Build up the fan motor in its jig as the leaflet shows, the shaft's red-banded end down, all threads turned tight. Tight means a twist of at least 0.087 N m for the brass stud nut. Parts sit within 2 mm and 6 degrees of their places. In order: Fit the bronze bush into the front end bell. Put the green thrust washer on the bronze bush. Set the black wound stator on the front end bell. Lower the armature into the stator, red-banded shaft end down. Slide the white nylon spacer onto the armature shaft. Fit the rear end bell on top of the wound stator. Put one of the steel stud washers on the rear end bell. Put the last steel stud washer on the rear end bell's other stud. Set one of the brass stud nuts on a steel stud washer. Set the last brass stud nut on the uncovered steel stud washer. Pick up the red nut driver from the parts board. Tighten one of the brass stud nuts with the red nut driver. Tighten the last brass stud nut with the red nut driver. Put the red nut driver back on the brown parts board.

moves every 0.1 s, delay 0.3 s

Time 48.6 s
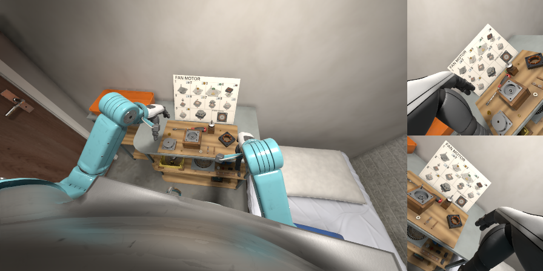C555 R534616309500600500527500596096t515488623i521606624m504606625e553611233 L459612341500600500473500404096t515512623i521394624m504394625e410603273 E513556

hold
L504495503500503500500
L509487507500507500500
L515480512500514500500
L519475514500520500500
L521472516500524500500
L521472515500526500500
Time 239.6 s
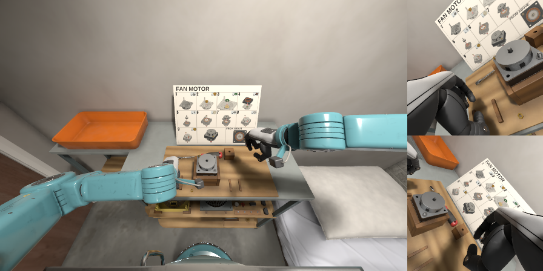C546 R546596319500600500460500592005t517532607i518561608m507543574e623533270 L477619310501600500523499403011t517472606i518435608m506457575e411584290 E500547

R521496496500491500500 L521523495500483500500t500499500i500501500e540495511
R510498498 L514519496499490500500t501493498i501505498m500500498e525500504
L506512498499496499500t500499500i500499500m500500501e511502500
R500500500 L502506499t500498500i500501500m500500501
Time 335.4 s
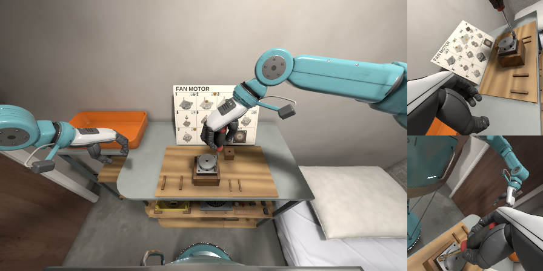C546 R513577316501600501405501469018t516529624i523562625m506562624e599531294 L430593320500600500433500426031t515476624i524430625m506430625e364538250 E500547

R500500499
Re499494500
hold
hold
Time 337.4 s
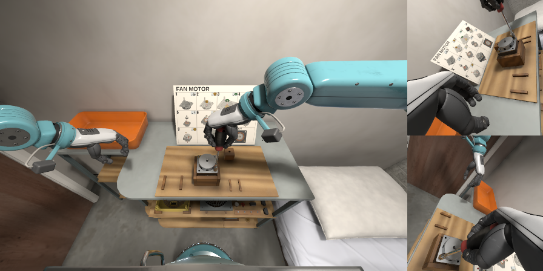C546 R513578317502600500414501551018t515529624i523562625m506562623e605525289 L430594320500600500433500426031t515476624i524430625m506430625e364538250 E500547

R501503499500555500500
R500503498500554500500
R500502498500554499500
R500502498500555499500
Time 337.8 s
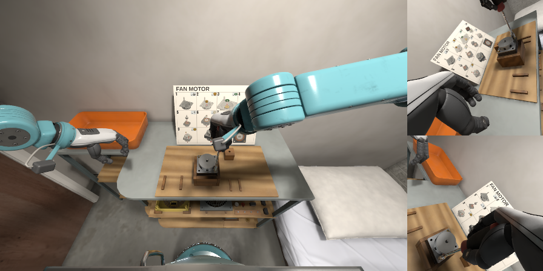C546 R514578317500600498475502597018t515529624i523562625m506562623e595520294 L430594320500600500433500426031t515476624i524430625m506430625e364538250 E500547

R500502497500555499500
R499502497500554499500
R499503498500554499500
R499503499499554499500
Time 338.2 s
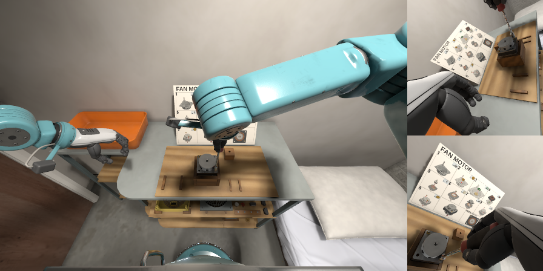C546 R514578316499600499551502586018t515529624i523562625m506562623e575518302 L430594320500600500433500426031t515476624i524430625m506430625e364538250 E500547

R498504497498553498500
R498503497499553499500
R498501499501555499500
R499500504503554500500
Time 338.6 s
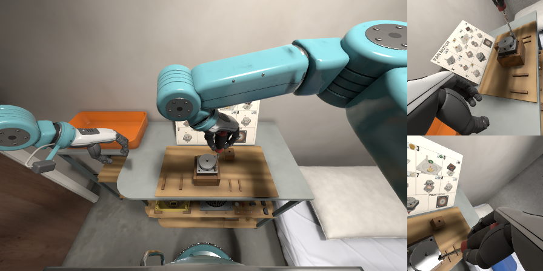C546 R513578315499600498597501526018t515529624i523562625m506562623e560520304 L430593320500600500433500426031t515476624i524430625m506430625e364538250 E500547

R498500505502534501500
R500500504501513501500
hold
hold
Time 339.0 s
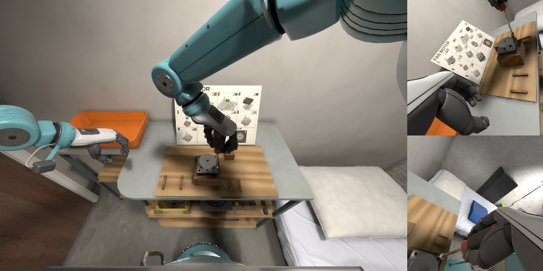C546 R513578315500600500589500455018t515529624i523561625m506562624e538494288 L430594320500600500433500426031t515476624i524430625m506430625e365538250 E500547

R500498501499500501500
R502497503498496502500
R503498502498477501500e517500507
R502500500499456500500e528503513
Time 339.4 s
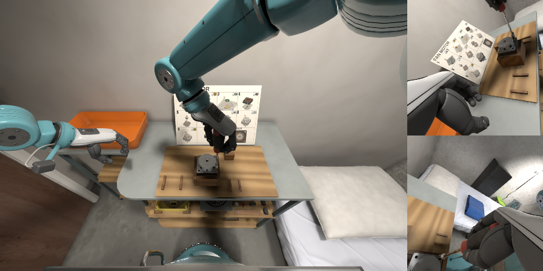C546 R512578315499600500587501450018t515529624i523561625m506562624e534494286 L430593320500600500433500426031t515476624i524430625m506430625e364538250 E500547

R500500500500445500500e536508518
R500499501501443500500e539513519
R500499502501443501500e538511514
R500500502501443501500
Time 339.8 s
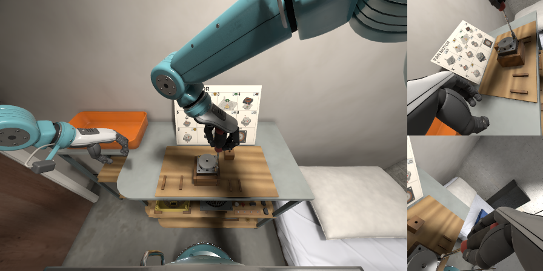C546 R513578316499600496600501491018t515529624i523562625m506562624e541494289 L430593320500600500433500426031t515476624i524430625m506430625e364538250 E500547

R499499501501444501500
R499499501500444500500
R500500501500444500500e545499495
R500500501500443500500
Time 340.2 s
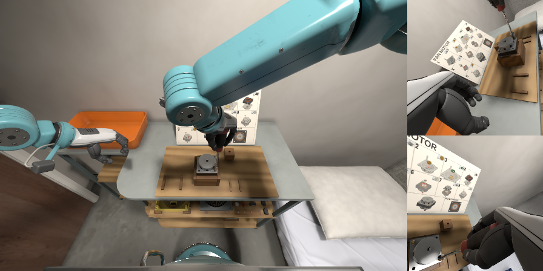C546 R513577316500600497574502568018t515529624i523562625m506562624e557497294 L430593319500600500433500426031t515476624i524430625m506430625e364538250 E500547

R500499500500443500500e555510492
R500500500500444500500
R500500500500448500500e547516490
R500500501500452500500
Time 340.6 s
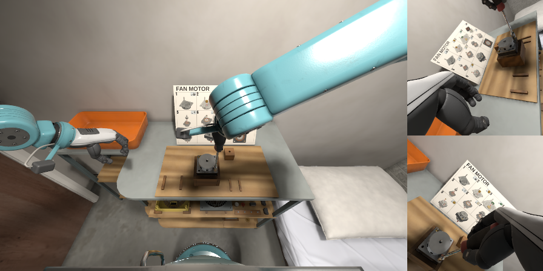C546 R513577316503600498500502600018t515529624i523562625m506562624e576497291 L430593319500600500433500426031t515476624i524430625m506430625e364538250 E500547

R500500501500456500500
R500501501500459501500
R500500501500462501500
R500499501500461500500e512536509
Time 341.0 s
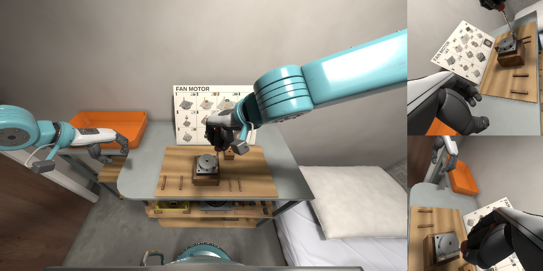C546 R513577316504600501432502574018t515529624i523562625m506562624e595503287 L430593320500600500433500426031t515476624i524430625m506430625e364538250 E500547

R499499500500459500500e508553516
R500501500500457500500e499556518
R501501500500453500500
R500500499501447500500
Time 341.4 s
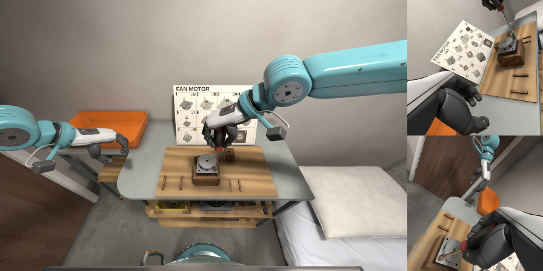C546 R513577317502600502403502525018t515529624i523562625m506562624e602513287 L430594320500600500433500426031t515476624i524430625m506430625e364538250 E500547

R499500499501446500500
R499500499500450500500
R500500500500466500500
hold
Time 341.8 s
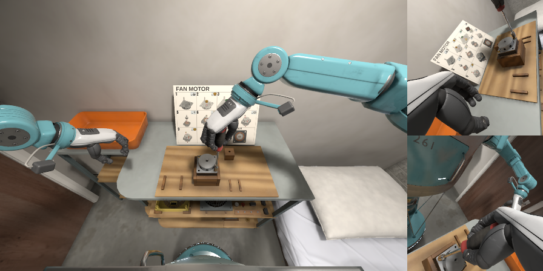C546 R513577316500600503410501457018t515529624i523562625m506562624e598532295 L430593320500600500433500426031t515476624i524430625m506430625e364538250 E500547

hold
hold
R499500500
R498501500
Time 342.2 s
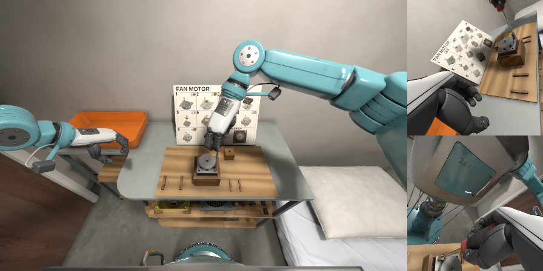C546 R513577316498600502433501425018t515529624i523562625m506562624e587536301 L430593320500600500433500426031t515476624i524430625m506430625e364538250 E500547

R498502500
R499504501
R499505501500501500500
R500505501500517500500
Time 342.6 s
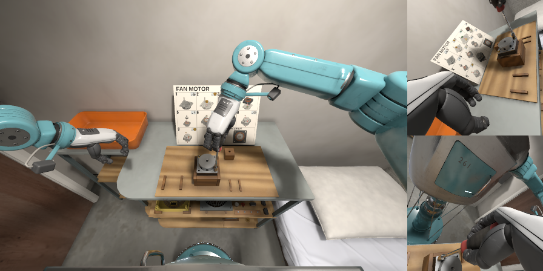C546 R512578316499600503433501426018t515529624i523562625m506562624e587535301 L430594320500600500433500426031t515476624i524430625m506430625e364538250 E500547

R501504501500538499500
R503503502500551499500
R502502501500554500500
R502502501500554500500
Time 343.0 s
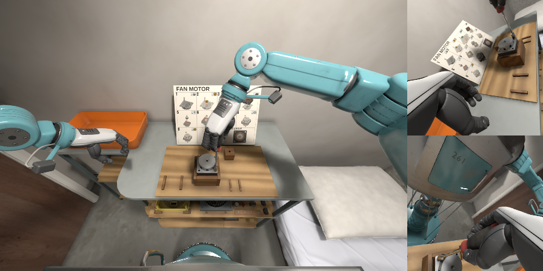C546 R512578317499600503422501438018t515529624i523561625m506562623e589536300 L430594320500600500433500426031t515476624i524430625m506430625e364538250 E500547

R502502500500554500500
R502503500500554500500
R502503499500554500500
R502503499500554500500
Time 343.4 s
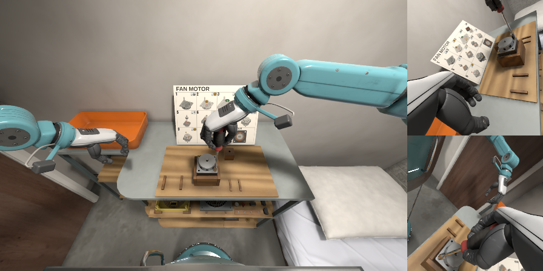C546 R513578317503600502400502510018t515529624i523561625m506562623e602531292 L430594320500600500433500426031t515476624i524430625m506430625e364538250 E500547

R501502500500554500500
R501502500500555500500
R501503499500555500500
R501503499500554500500
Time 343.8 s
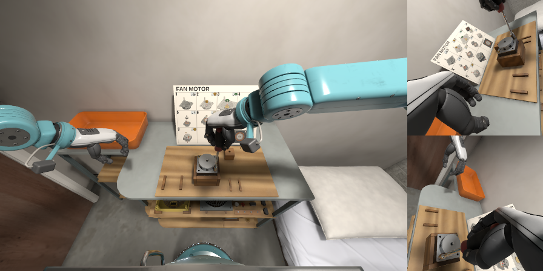C546 R513578317503600500435502576018t515529624i523561625m506562623e602523291 L430594320500600500433500426031t515476624i524430625m506430625e364538250 E500547

R501502498500554499500
R501502498500555499500
R501502498500555499500
R500503498499554499500
